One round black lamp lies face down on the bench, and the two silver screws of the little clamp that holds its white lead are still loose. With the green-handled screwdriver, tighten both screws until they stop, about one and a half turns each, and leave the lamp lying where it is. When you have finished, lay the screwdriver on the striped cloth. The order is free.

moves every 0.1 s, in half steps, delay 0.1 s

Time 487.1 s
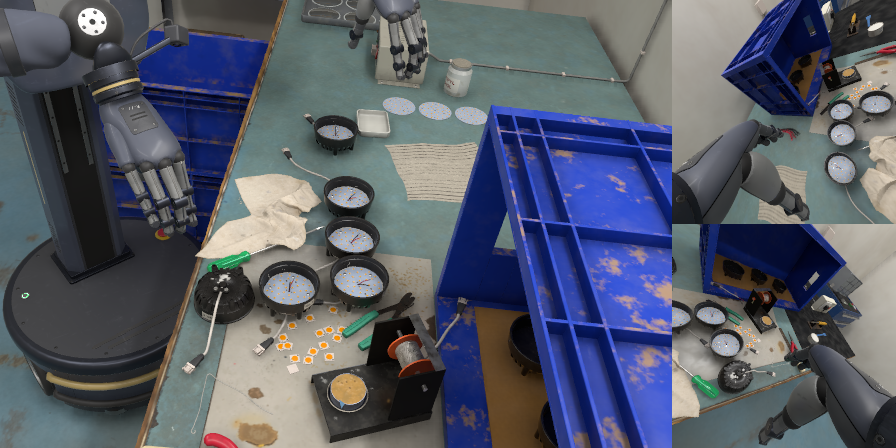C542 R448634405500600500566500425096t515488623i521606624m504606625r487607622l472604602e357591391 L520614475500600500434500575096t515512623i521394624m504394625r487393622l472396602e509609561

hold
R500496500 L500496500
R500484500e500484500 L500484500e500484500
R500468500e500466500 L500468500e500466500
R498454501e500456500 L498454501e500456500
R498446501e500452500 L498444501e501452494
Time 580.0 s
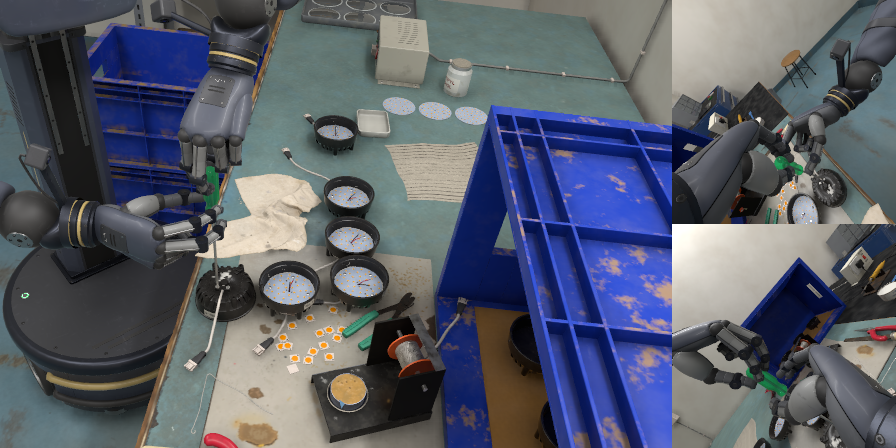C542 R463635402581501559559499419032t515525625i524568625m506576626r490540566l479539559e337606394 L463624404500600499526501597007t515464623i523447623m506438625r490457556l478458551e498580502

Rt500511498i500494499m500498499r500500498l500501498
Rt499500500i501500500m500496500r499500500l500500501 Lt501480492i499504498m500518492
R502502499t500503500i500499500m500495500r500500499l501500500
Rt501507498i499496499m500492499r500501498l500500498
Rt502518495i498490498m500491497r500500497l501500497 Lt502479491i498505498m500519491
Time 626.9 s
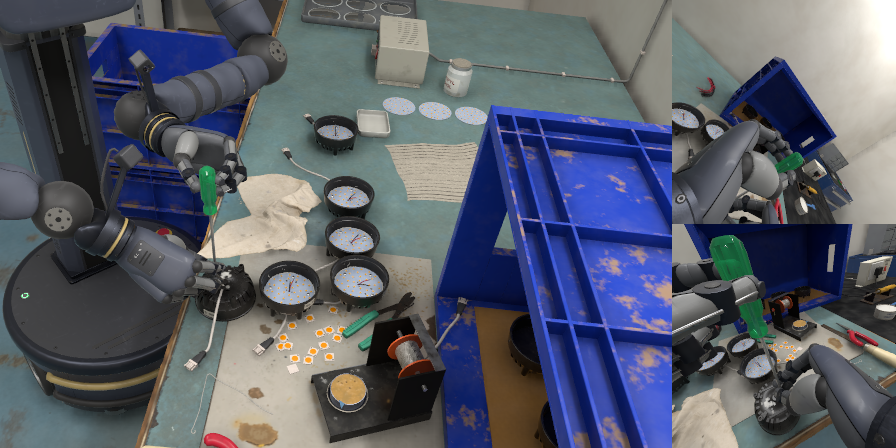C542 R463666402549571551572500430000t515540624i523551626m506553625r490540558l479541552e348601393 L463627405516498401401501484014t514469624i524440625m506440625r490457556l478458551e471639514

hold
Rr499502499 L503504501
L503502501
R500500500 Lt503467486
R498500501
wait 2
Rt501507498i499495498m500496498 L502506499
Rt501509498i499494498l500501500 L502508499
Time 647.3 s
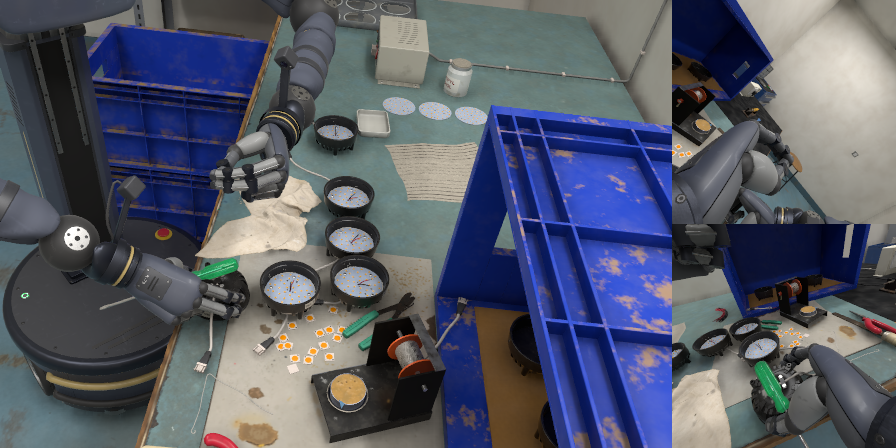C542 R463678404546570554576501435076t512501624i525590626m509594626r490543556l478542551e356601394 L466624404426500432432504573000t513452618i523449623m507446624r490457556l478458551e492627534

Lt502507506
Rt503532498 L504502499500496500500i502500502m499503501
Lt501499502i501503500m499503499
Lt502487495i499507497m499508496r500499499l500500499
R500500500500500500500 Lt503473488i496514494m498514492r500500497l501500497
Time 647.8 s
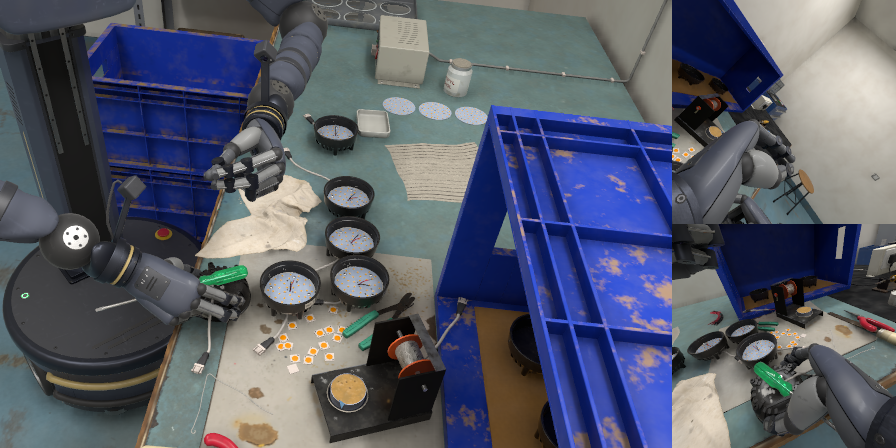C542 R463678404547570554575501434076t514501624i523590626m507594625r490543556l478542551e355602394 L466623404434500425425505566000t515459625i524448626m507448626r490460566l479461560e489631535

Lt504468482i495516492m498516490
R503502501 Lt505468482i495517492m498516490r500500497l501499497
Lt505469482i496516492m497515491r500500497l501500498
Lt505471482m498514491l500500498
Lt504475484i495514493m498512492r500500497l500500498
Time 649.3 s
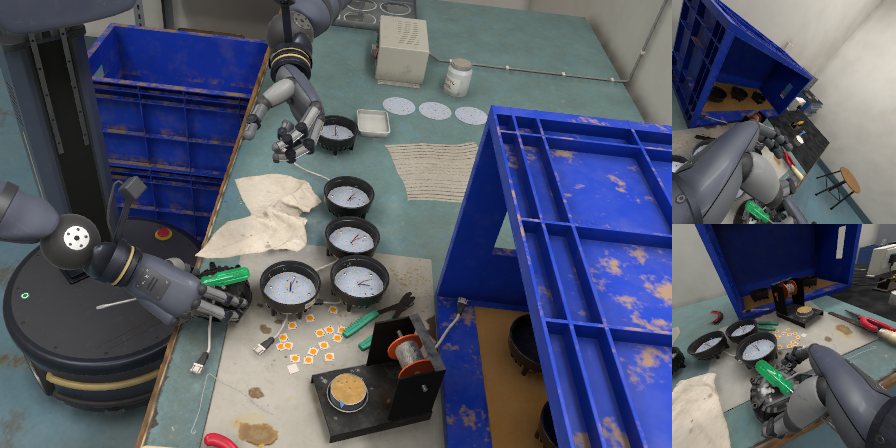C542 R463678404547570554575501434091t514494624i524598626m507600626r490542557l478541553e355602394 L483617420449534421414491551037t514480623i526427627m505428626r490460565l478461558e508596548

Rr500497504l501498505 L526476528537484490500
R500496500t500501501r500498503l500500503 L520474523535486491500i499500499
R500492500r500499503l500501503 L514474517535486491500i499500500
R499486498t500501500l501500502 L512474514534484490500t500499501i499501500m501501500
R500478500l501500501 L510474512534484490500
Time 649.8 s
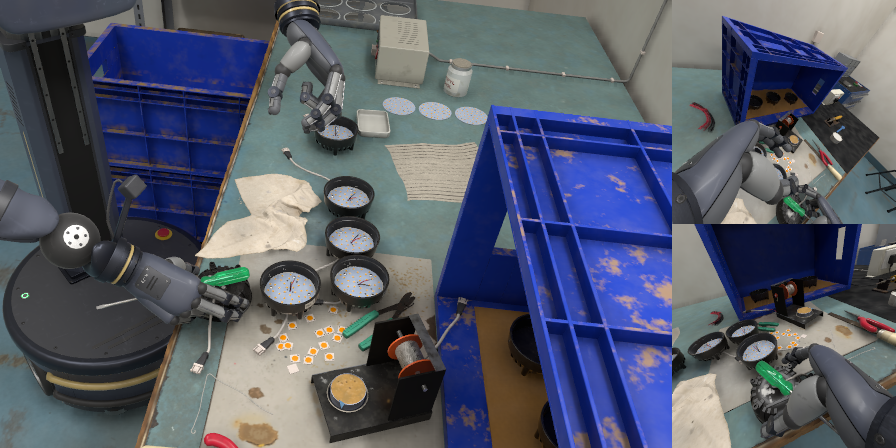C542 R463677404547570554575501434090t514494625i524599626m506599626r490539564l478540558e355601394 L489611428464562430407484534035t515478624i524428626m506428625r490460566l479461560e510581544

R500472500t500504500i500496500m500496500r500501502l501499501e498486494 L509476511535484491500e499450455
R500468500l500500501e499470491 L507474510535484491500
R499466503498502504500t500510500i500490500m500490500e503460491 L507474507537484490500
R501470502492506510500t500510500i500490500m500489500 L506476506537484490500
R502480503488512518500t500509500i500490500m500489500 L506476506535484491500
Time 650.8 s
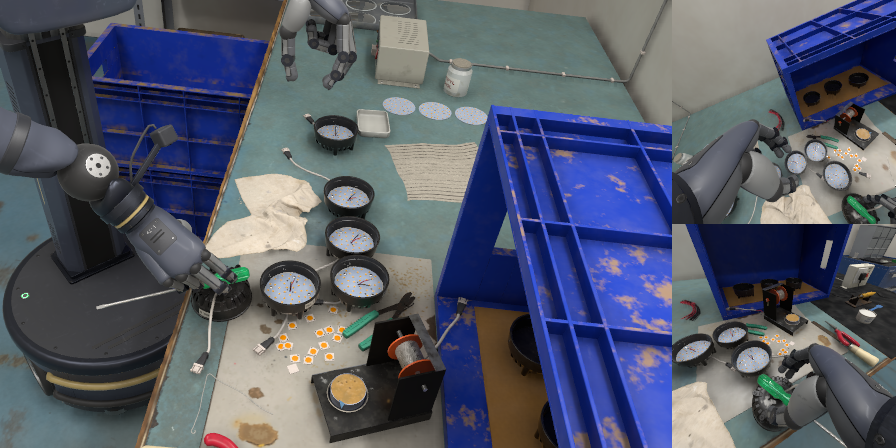C542 R463666404536586535564505423048t515514625i523577626m506576626r490540566l479539560e364580392 L494600434491596474400491498033t515478625i524429626m507429625r490460566l479461560e505561519

R499490506478520529500t500500499i500499500m500498500e551476519 L506478501532486491500e461432456
R499494506478518529500t500503499i500498499m500498499e552488521 L502484503526488492500e464448464
R501494504478518529500t501512498i500494499m500495498r500500498l501500498e550498522 L504488502516492495500e473462477
R502496506481518529500t500501500i500499500m500499500r500500501l501500500 L504496502508496497500
R502496506482518527500t500499501i500502501m500502501r500500501
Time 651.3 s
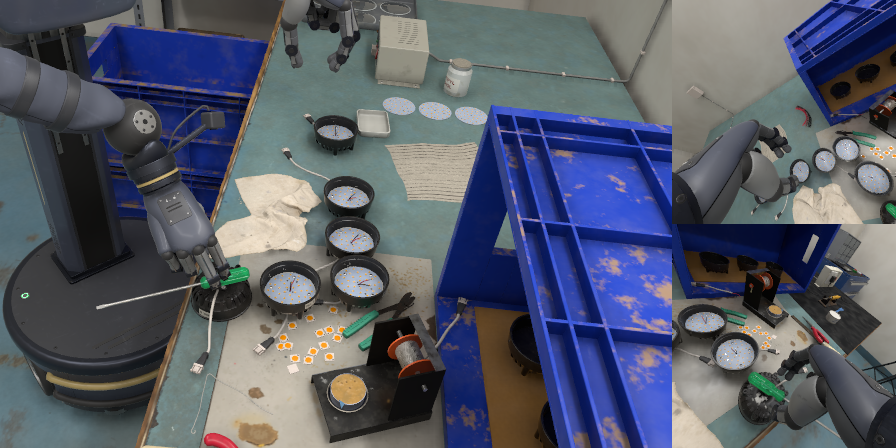C542 R462664404516598512548503412037t515521624i523572625m506572625r490540565l479539559e377574397 L495596435500600499401500485033t515478625i524429626m507429625r490460566l479461560e496547509

R502496503484514520500
R499498503488510515500i500502500l500500501e527508516
hold
hold
hold
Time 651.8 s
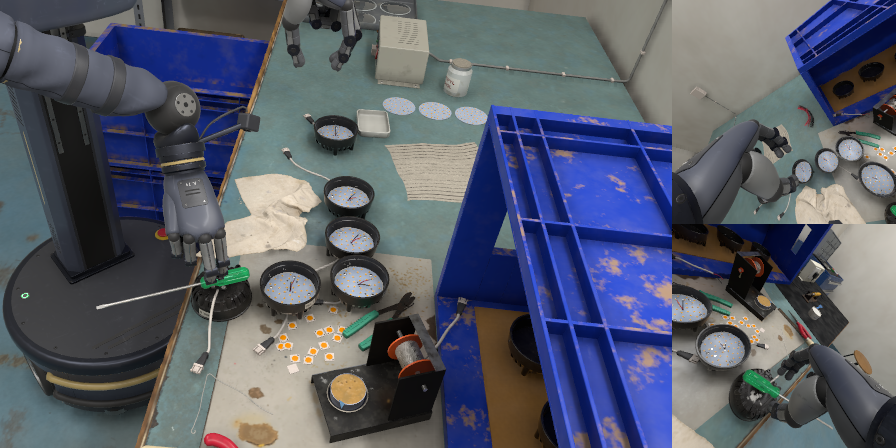C542 R462663404500600500537500407039t515520625i523574625m506574626r490540566l479539560e387574402 L496596436500600500401500484033t515478625i524429626m507429625r490460566l479461560e495546508

hold
R503516498500498500500t500501500i500499500m500499500e498522497
R504532495501496502500t500503500i500497500m500497500e496542498
R501536497t500506499i500498500m500497499r500500499e493542497 L499498498
R501526497t500504500i500497500m500497500e501522502
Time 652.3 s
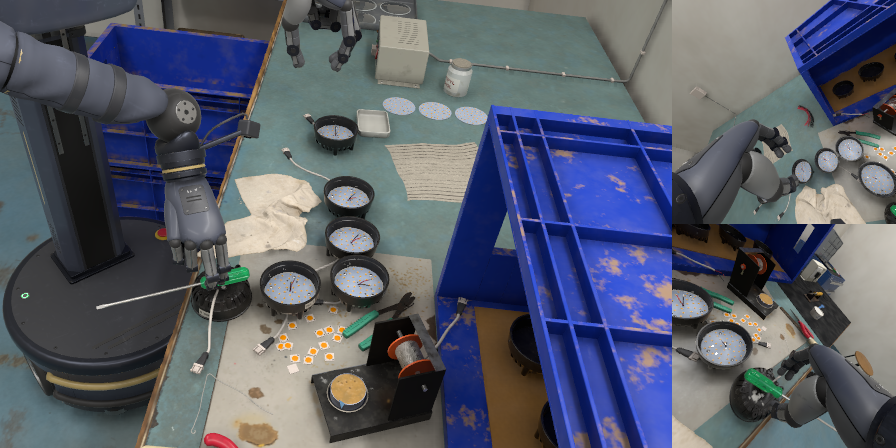C542 R462668404499600500539500408036t515521625i523572625m506573625r490540566l479539560e386581401 L496596436500600500401500484033t515478625i524429626m507429625r490460566l479461560e495546508

R500518500t500504499m500498499
R501510502t501509498i500495499m500495499r500500498l500500498
Rt500502500i500499500m500499500r500500501l500499500
Rt500506499i500497499m500497499r500500499l500500499
Rt499498501i500500501m500500501r500500501l500500501
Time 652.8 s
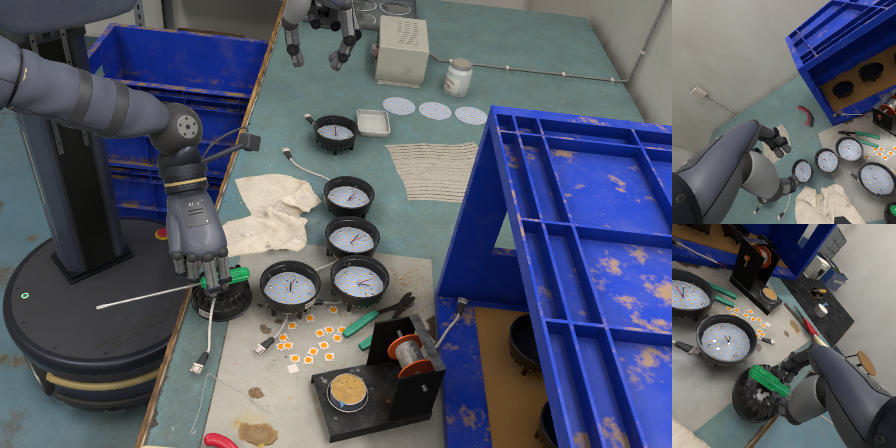C542 R462671404500600500539500408023t516530623i523568625m506568624r490540565l479539559e387582402 L496596435500600500401500484033t515478625i524429626m507429625r490460566l479461560e495547508

Rt500505499i500496500m500497500r500501499l500501499
R498500501t500501501m500497501r500500501l500500501
Rt500502501i500495500m500496500
Rt500501501i500496500m500496500
Rt500503500i500496500m500495500
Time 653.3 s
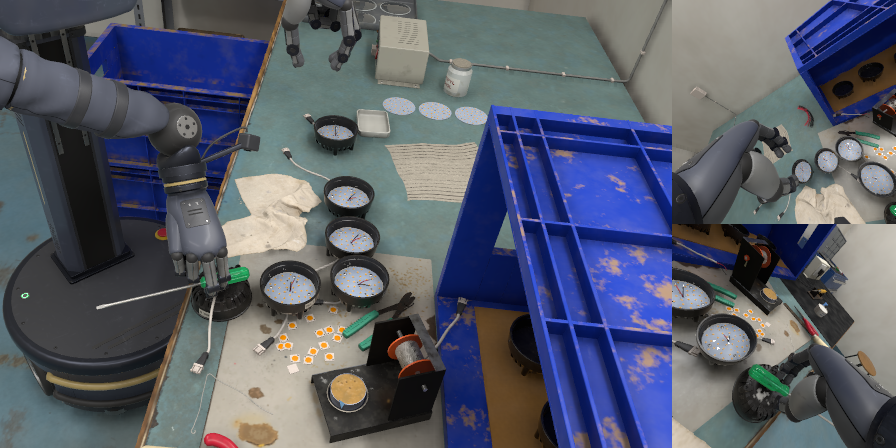C542 R462671404500600500539500408018t515531624i523564625m506565625r490540566l478539559e387582402 L496596435500600500401500484033t515478625i524429626m507429625r490460566l479461560e495547508

R500500500t500504500i501500500
Rt499500500i500501500m500496500
Rt500502500i500498500m500499500
Rt501510497i499494499m500496498r500500498l501500498
Rt502518494i499490497m499493497r500500497
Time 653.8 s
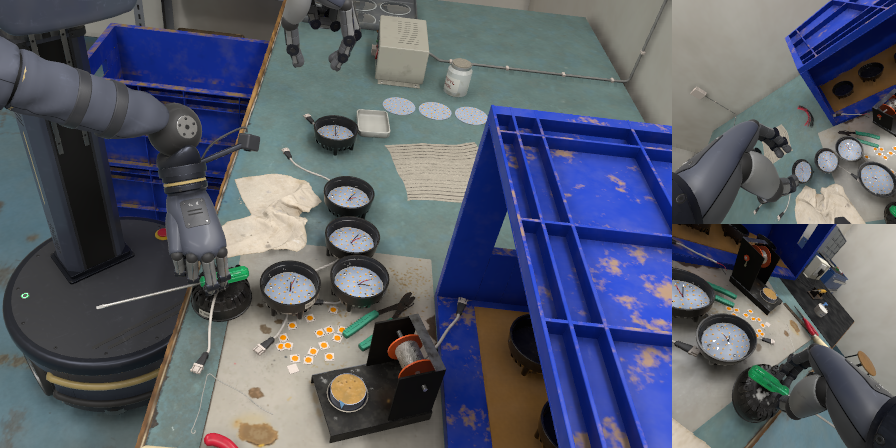C542 R462671404500600500539500408015t515531625i524563626m506561625r490540566l478539560e387582402 L496596435500600500401500484033t515478625i524429626m507429625r490460566l479461560e495547508

Rt502521492i498490496m499492496l501500497
Rt502519493m499492496r500500497l501500497
Rt502520493i498489497m500490496r500500497
Rt502519493r500500497l500500498
Rr500500497l500500498
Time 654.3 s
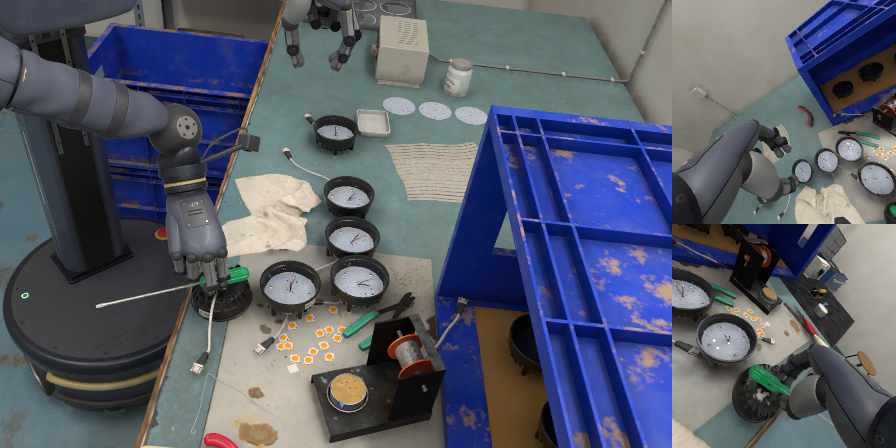C542 R462671404500600500539500408012t515534624i523562625m506560625r490540562l479539556e387582402 L496596435500600500401500484033t515478625i524429626m507429625r490460566l479461560e495547508

hold
Ri498489496r500501497l500501498
hold
R500498500
R500488500r499501498l500501498
R500476500501500497500
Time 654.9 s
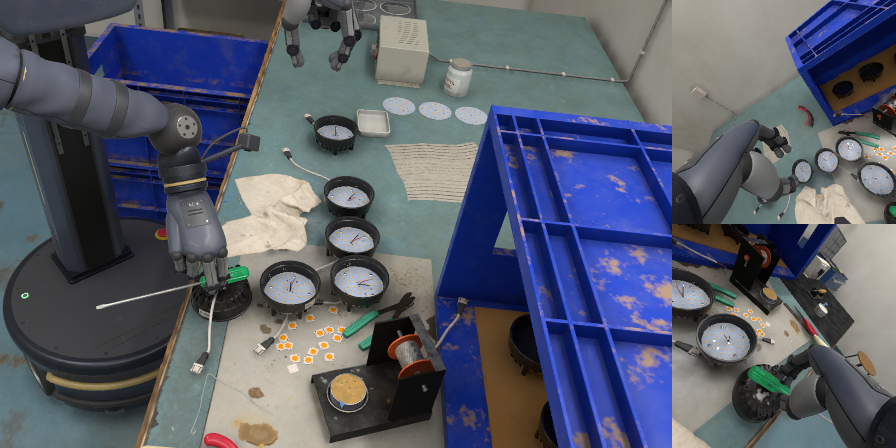C542 R462670404500600500539500408012t515534624i524561626m507560625r490541557l479540552e386582402 L496596435500600500401500484033t515478625i524429626m507429625r490460566l479461560e495547508

R499462498505500489500
R499454496510498482500r500502499l500501499
R500448493513498472500
R498448494517498467500e434480469
R500446493519498466500
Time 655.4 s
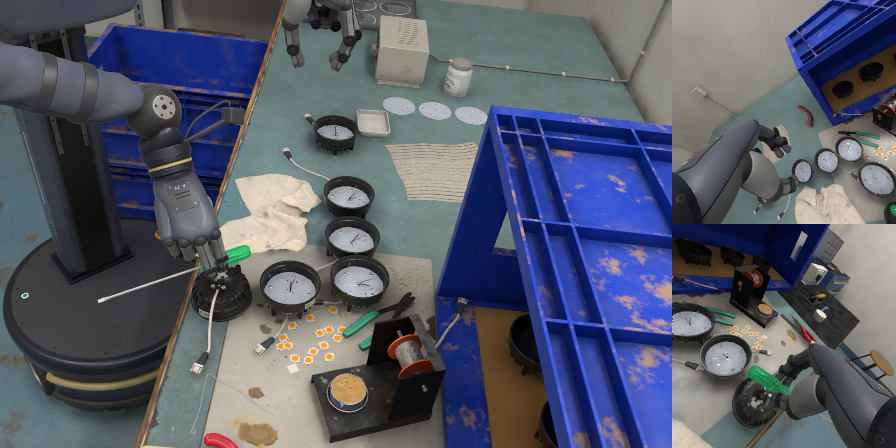C542 R463660403515599508540501408012t515534624i524561626m507560625r490543556l478542551e378578397 L496596435500600500401500484033t515478625i524429626m507429625r490460566l479461560e495547508

R500446493519496466500
R500450493516496466500
R500452493517498465500
R501454494519498466500
R500458493519498466500e444516491
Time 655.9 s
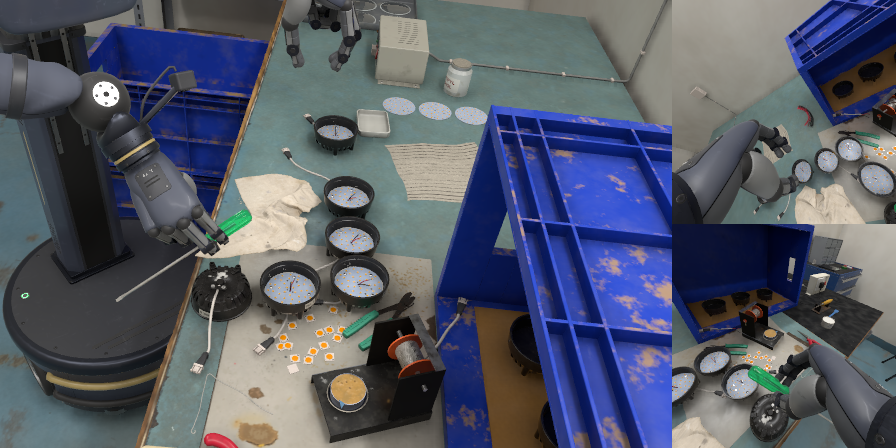C542 R464645402547585525543503410012t515534624i524561626m507560625r490543556l478542551e357579390 L495596435500600500401500484033t515478625i524429626m507429625r490460566l479461560e495546508

R501462494517496467500e448516494
R501464494516496466500e450528497
R501468494517498465500e450540500
R502470492517498465500e456542503 L498500497
R503476493519498466500 L484504479e484492479
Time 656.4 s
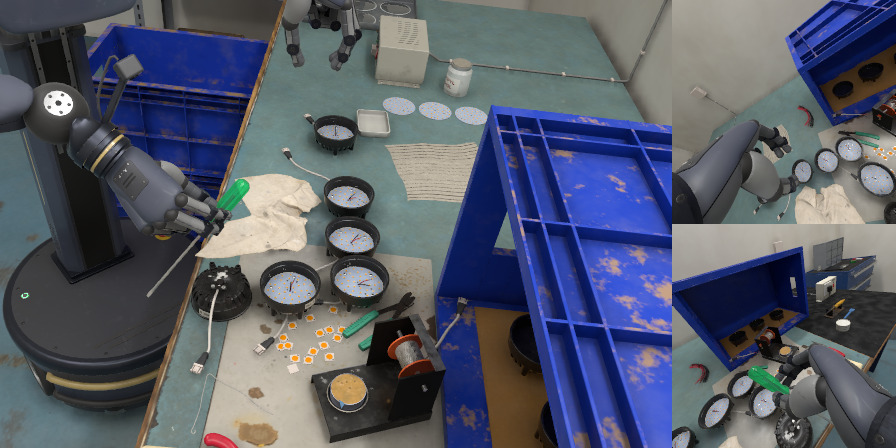C542 R465635401567564537546503411012t515534624i524561626m507560625r490543556l478542551e346584389 L496596435500600500401500484033t515478625i524429626m507429625r490460566l479461560e495546508

R504478495519498466500 L471504457e470492458
R503482493517498465500 L460504440e459498441
R503488493516496466500 L454508430e453508433
R503490493516496466500 L449508426e447512430
R504494495519498466500 L449510426e441514431
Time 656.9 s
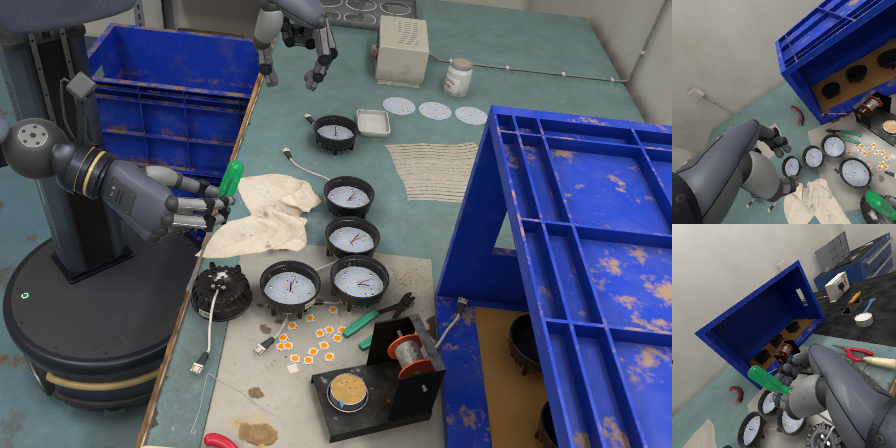C542 R467629399581534547550501413012t515534624i524561626m507560625r490543556l478542551e338600393 L486597422500600501401500484033t515478625i524429626m507429625r490460566l479461560e487546496

R505500497519498466500 L450514428e435518435
R507500496517498467500 L451516429t500499500e435532435
R504504495515500471500 L453528435e443550442
R502504496510500479500 L458540444i500501500m500501500e446550451
R502502499505500489500 L470544462e461540466
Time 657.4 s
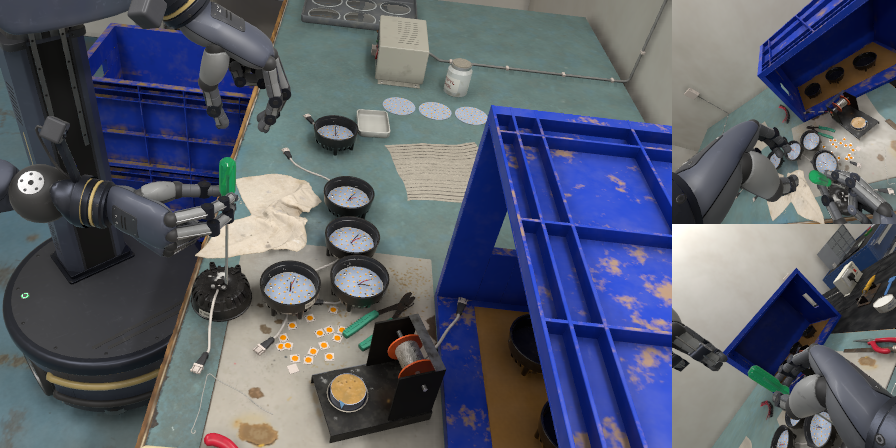C542 R468628398586502551552500414012t515534624i524561626m507560625r490543556l478542551e336627407 L472604402500600501401500484032t515477625i524429626m507429625r490460566l479461560e467556476

R500498500502500496500 L480538480
R501498502 L490522492497500499500
hold
hold
L501500502
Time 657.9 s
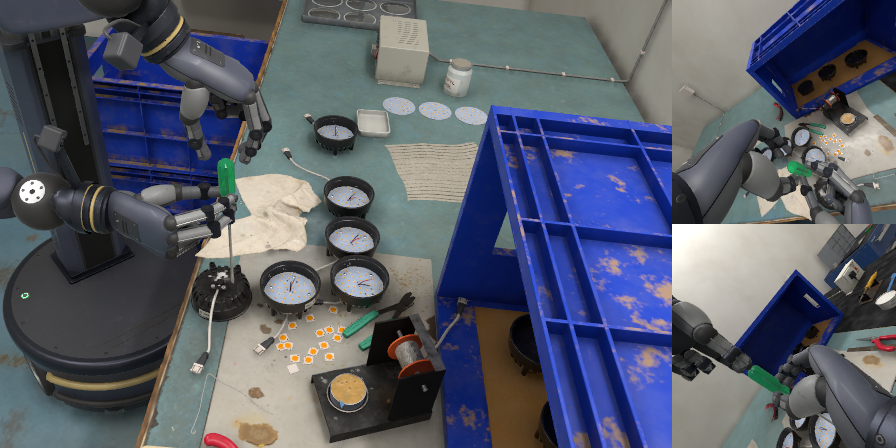C542 R468628398586500552552500414012t515534624i524561626m507560625r490543556l478542551e337628408 L469609399500600500401500484032t515477625i524430626m507430625r490460566l479461560e464560473

L500502500t500499500i500501500m500501500
L498514501
L495528503t500497500i500503500m500503500
L497534502t500494499i500504499m500502499l500500499
L500528500t500497500i500502500m500502500l500499500
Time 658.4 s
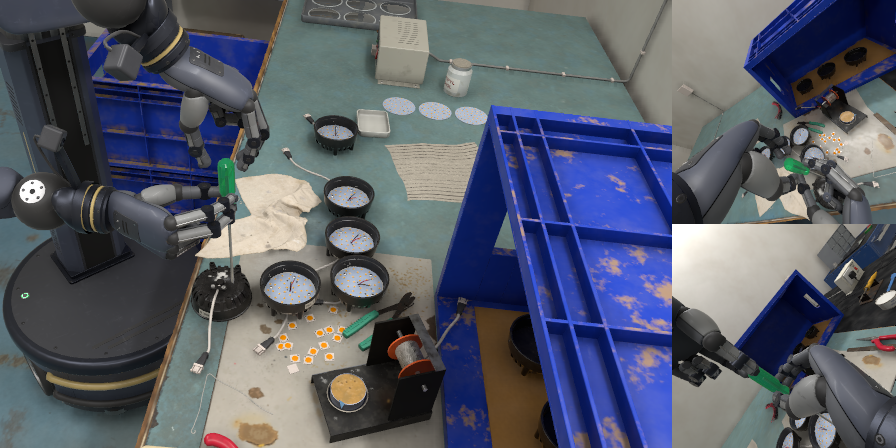C542 R468628398586500552552500414012t515534624i524561626m507560625r490543556l478542551e337628408 L469614399500600500401500484026t515474625i524433626m507432625r490460566l479461560e465563473

L500516500
Lt500501500
hold
Lt500495500i500506500m500504500
Lm500505500
Lt500495500i500507500m500505500
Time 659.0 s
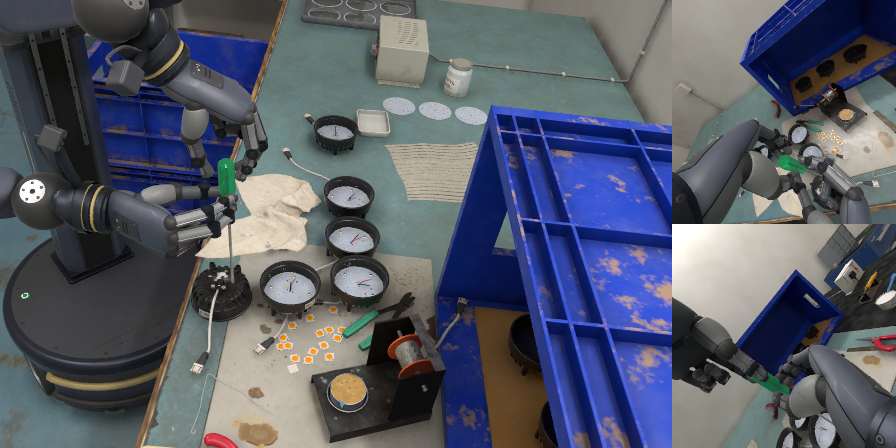C542 R468628398586500552552500414012t515534624i524561626m507560625r490543556l478542551e337628408 L469616399500600500401500484021t515471625i524436626m507435625r490460566l479460560e465564473

Lt500495500i500506500m500505500
Lt500498499i500503499m500501499
Rt504519493 Lt501486495i498507497m499506497r500500499l500500499
Lt502475490i497512495m499510495r500500497l500500497
Lt503471488i497515494m499513494
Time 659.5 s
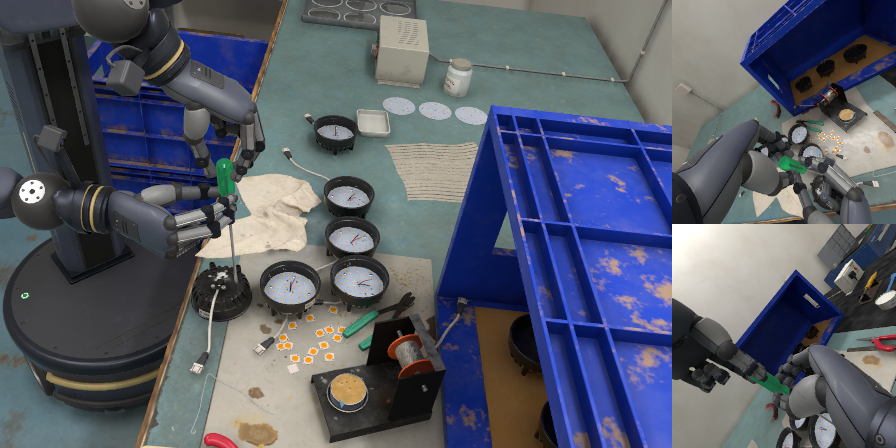C542 R468628398586500552552500414012t515534624i524561625m507560625r490543556l478542551e337628408 L469616399500600500401500484013t515467624i524439626m506438625r490460566l479460559e465564473

Lt504470487i497517493m499515493r500500497l501500497
Lt504470486i497518493r500500497l501499498
Ll501499498
Lt503473489i498516494m500513494r500500497l500500498
Lt502481493i498512496m501510496r500500497l500500498
Rt502515495i499493498m499493497 Ll500500498
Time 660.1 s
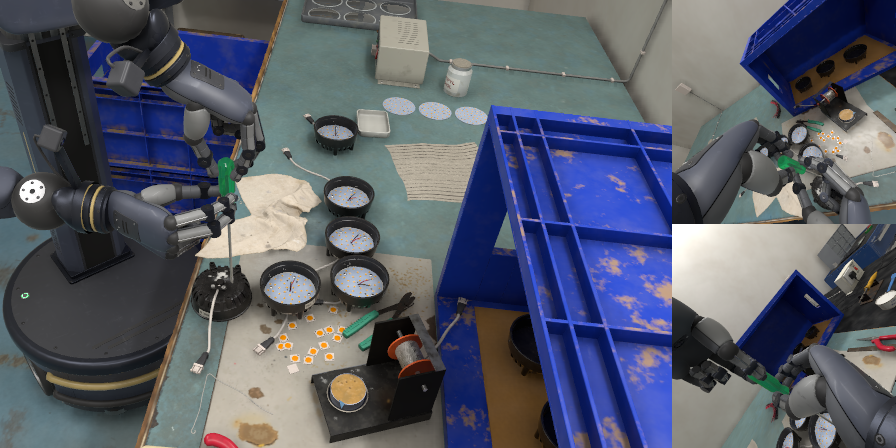C542 R468628398586500552552500414012t515533624i524561625m507559625r490543556l478542551e337628408 L469616399500600500401500484011t515466624i524440625m505439625r490460560l479460555e465564473

Rt501505499i500498499m500498499 Lt501482493i497511496m500509496r500499497l500499498
Rt500499500i500501500m500501500 Lt501482494i498511496l500499498
Rt500498500i500502500m500502500 Lt501483494
Rt500497500i500503500m500503500 Li498510496r500499499l500499499
Rt500497500i500504500m500504500 Lt502482494
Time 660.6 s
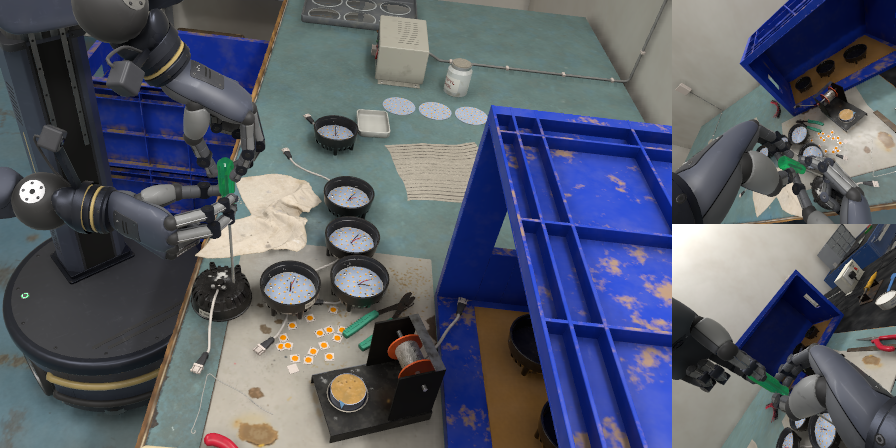C542 R468628398586500551551500414016t515531625i524562625m507561625r490543556l478542551e337628408 L469616399500600500401500484012t515467624i524441625m506439625r490459557l478459552e465564473

Rt500490500i500509500m500510500r500498504l500498504
Rt500492500m500509500r500499504l500499503 Lt502481493r499498499
Rr500498507l501498506
Rl501499503
Rr500500504l500500502 Lt503480493i498510497m500510496
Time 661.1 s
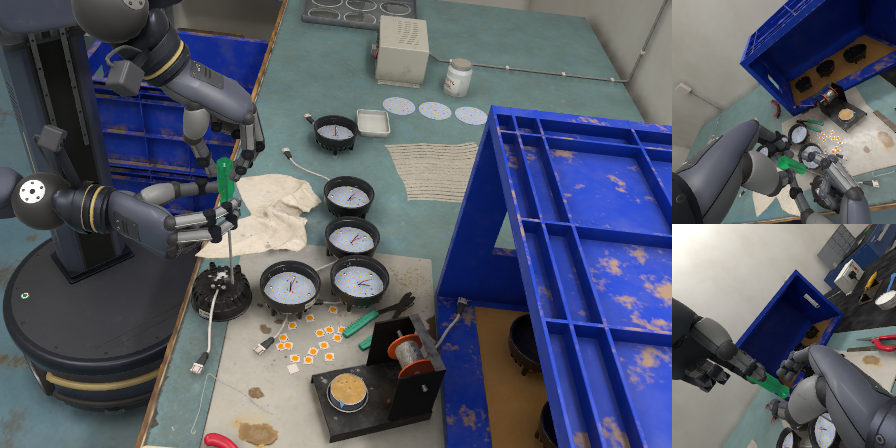C542 R468628398586500551551500414035t515522625i524572625m507571625r490541561l478540555e337628408 L469616399500600500401500484012t515467624i524441625m506439625r490457556l478458551e465564473

Rr500500502l500500502
Rr500500502l501499502
Rr500500502l501499503
R494500499r500500502
R473500484496500505500
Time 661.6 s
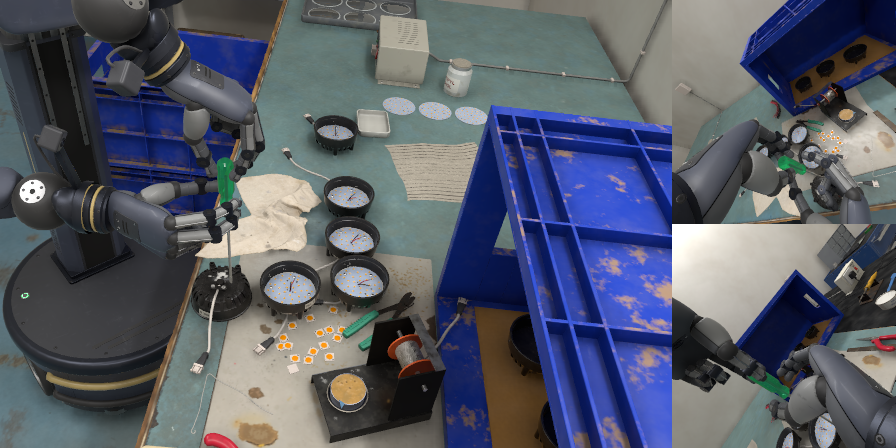C542 R468628398586500552552500414035t515521625i524572625m507572625r490541565l479539558e337628408 L469616399500600500401500484012t515467624i524441626m507439625r490457556l478458551e465564473

R449500469492500510500m500501500
R436502458486498519500 Lt502481493m499509496
R439510459482498527500t500499500i500501500
R451514463477498530500
R464518471478498531500i500502500m500501500 L502500499
